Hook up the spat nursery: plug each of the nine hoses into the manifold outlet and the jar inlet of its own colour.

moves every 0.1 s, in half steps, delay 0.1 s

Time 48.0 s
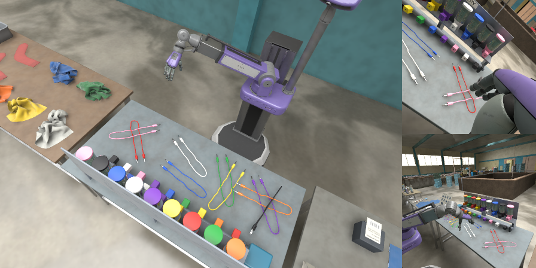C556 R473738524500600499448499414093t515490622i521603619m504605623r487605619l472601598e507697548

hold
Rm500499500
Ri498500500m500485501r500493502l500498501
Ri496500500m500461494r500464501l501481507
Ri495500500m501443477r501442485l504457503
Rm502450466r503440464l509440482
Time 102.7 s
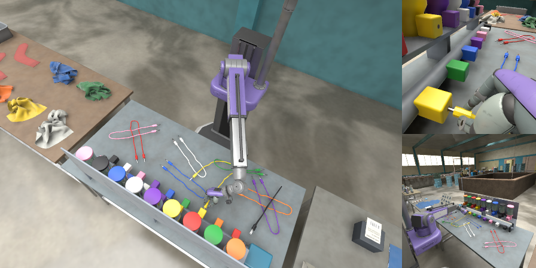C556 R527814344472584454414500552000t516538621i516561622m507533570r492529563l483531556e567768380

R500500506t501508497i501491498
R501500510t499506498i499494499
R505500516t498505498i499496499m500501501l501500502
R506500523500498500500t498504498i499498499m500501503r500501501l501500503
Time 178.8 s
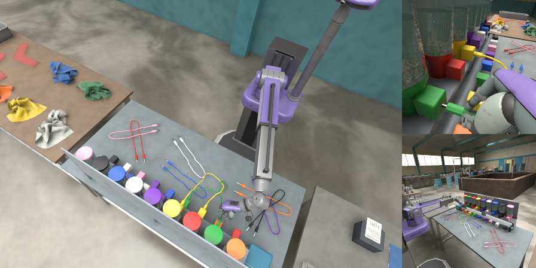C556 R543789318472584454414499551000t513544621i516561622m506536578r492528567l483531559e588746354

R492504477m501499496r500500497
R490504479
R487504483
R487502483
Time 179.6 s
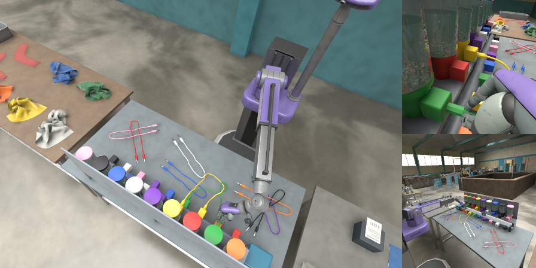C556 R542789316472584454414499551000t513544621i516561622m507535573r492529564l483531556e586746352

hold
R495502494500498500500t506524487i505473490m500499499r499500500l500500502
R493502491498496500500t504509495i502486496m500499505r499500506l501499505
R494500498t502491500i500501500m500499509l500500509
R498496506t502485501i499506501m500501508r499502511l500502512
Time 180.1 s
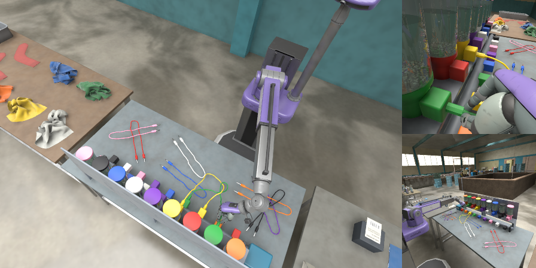C556 R542789316472584454414500551000t513544621i516561622m507534574r492529566l483530558e586746352

R503486516t502484501i499507501m500502506
R508472529500500500500t501490501i499507501m500502507r500502505
R502460542500504500500t500497500i500502500r500501502
R492458553500512498500l500500502
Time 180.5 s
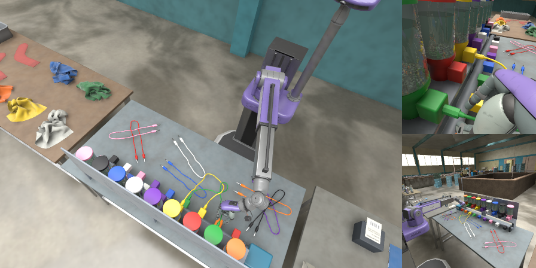C556 R543787318473584453413500550009t515528622i515568623m507536583r491531577l482532569e587744356

R468470572502522498500i500499500
R449482584502532496500
R432492593502540496500
R426498598502544494500
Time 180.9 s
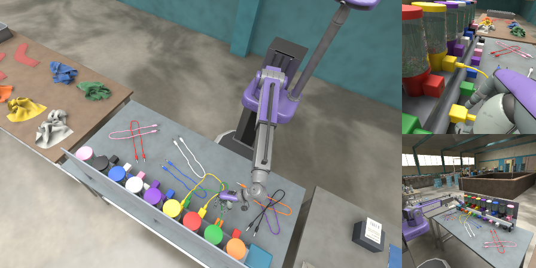C556 R538781331468585458421501561009t515528622i515568623m507536587r491532579l482532570e583738363

R421502604502546494500
R419502604502546494500
R419504604502546494500
R419508604502546494500
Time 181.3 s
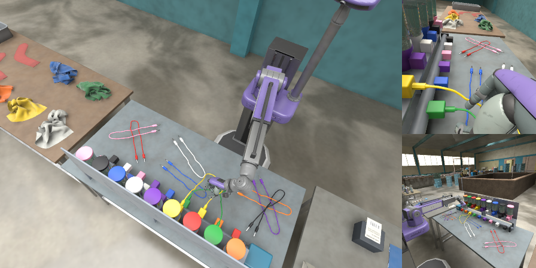C556 R523781351460587469442503582009t515528622i515567623m507536587r491532579l482532570e570737370

R419512602502546494500
R417514601502546496500
R419514602500546496500
R419514602500546494500
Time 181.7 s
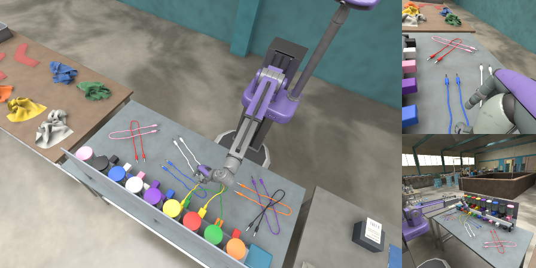C556 R507784372457588483470504595009t515528622i515567623m507536587r491532579l482532570e552738377

R419514600499546494500
R419516600499544494500
R421516600498544496500
R421516602498544496500
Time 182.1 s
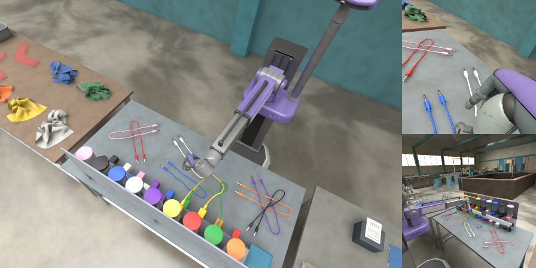C556 R491787392457590496501505600009t515528622i515567623m507536587r491532579l482532570e531740387

R421516600498544496500
R421514600499544494500
R426512594498542496500
R433510585496536498500
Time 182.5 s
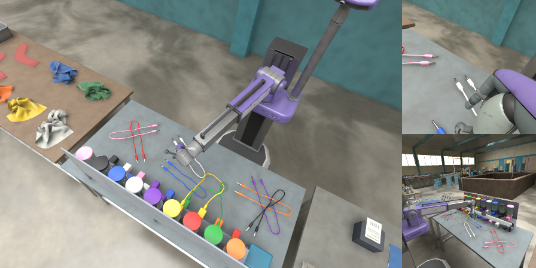C556 R476791413461592507531506595009t515528622i515567623m507536587r491532579l482532570e508742399

R451506564498526498500
R468502542498518498500
R486500521500510500500
hold
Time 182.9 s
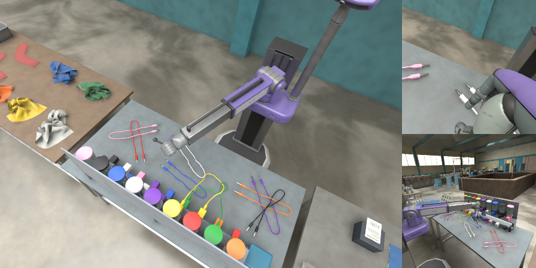C556 R465793427465593513550507586009t515528622i515567623m507536587r491532579l482532570e492743410

R502498502
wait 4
R502500500
hold
hold
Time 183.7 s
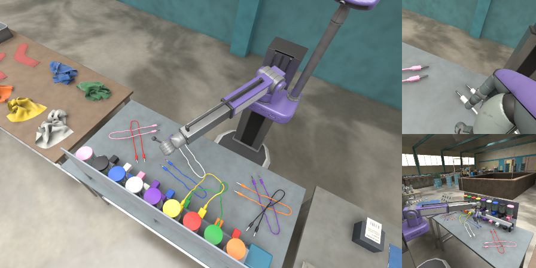C556 R465793427464592514551507586009t515528622i515567623m507536587r491532579l482532570e491743410

hold
B502504500
B507515500
B514530500
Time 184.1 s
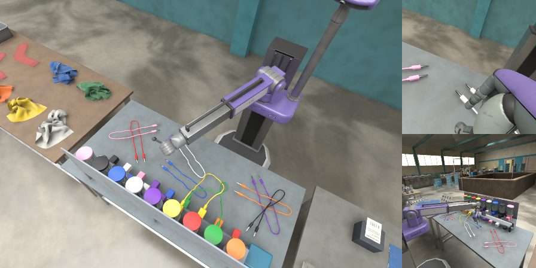C556 R465793427465593514551507586009t515528622i515567623m507536587r491532579l482532570e492743409

B519540500
B520543500
B517537500
B512524500
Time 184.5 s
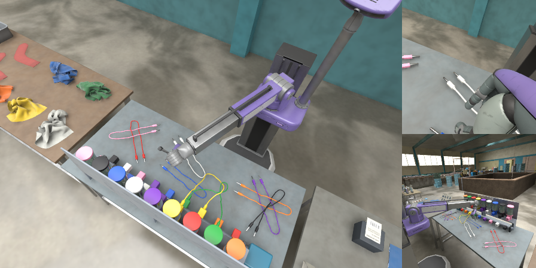C556 R476793410464592514551507586009t515528622i515567623m507536587r491532579l482532570e501743395

B505509500
hold
hold
hold
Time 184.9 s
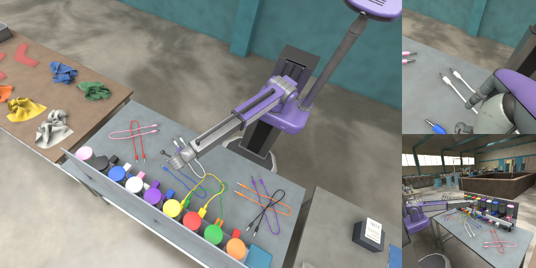C556 R478793407464592514551507586009t515528622i515567623m507536587r491532579l482532570e505743390

hold
hold
hold
R496508500500498502500
R488522497502496504500
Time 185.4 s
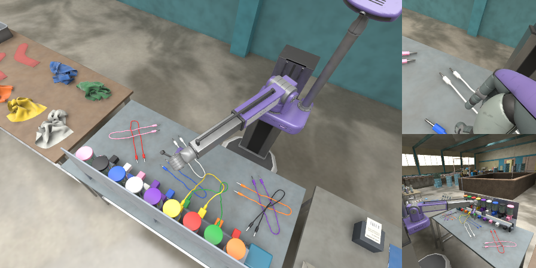C556 R478793407464592514551507586009t515528622i515567623m507536587r491532579l482532570e505743390

R478542494505492508500
R469560489507490513500
R461576487507486515500
R457580486507484515500
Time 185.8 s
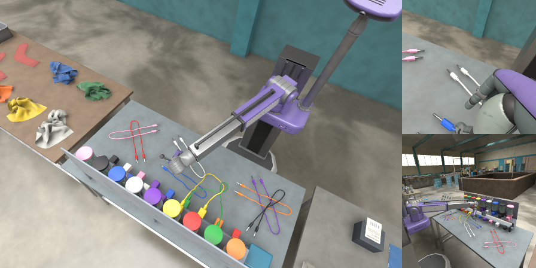C556 R474801406459590515547507588009t515528622i515567623m507536587r491532579l482532570e504752388

R461580489505486514500
R467574491503488512500
R476562494503492510500
R484548497501494506500
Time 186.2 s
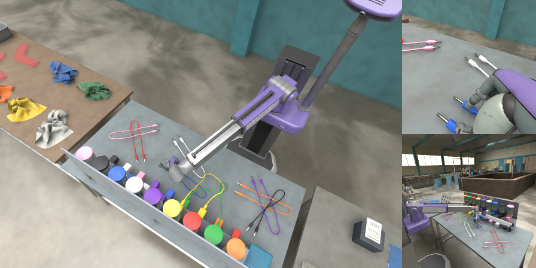C556 R465817403450585514538507592009t515528622i515567623m507536587r491532579l482532570e502768384

R492532501
R496518502
hold
hold
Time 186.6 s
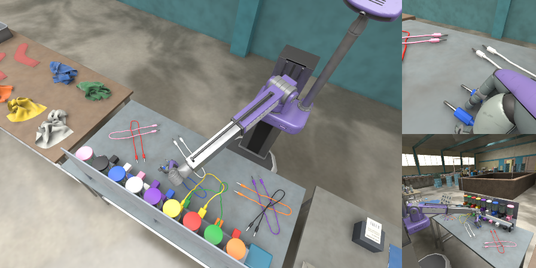C556 R463824403447584514535507593009t515528622i515567623m507536587r491532579l482532570e501775384

R500502502500500502500t500501500i500497500
Rt500504500i501494499
Rt500504500
Rt500504500
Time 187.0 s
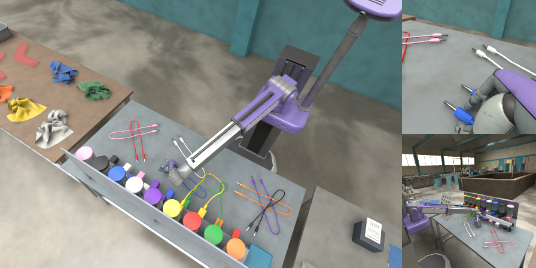C556 R463825403446583514535507593005t515530622i516564622m507536587r491532579l482532570e501776384

Rt500504500i500501500
hold
Rt499505500i499502501
R502498502t499500500i499502501
Rt500505498i500501500m500500499r500500499
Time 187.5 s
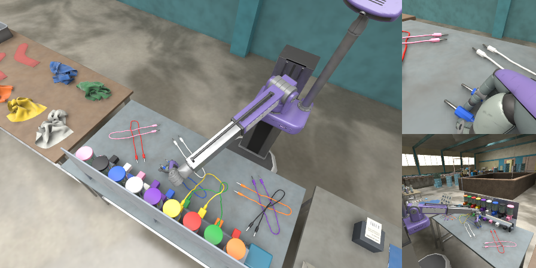C556 R463825403446583514535507593001t516534622i516563622m507536587r491532579l482532570e502776384

R502500502t501513495i501491498m500499497r500499496l501500497
Rt503521491i503482495m500498496l502499496
Rt502519491i503480494m500498496r500499496
Rt502519492i503479493m500498496r500499496l502499496
